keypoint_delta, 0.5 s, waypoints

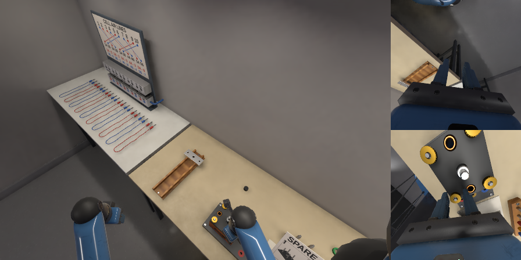R 151 836 177, 0 100 0, 86 0 52, 34. L -308 764 219, 1 98 18, -100 1 0, 34. Base. Camera 1765, 0 74 67, 100 0 0

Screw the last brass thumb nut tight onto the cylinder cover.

R500499500521501480479501520 B500500500
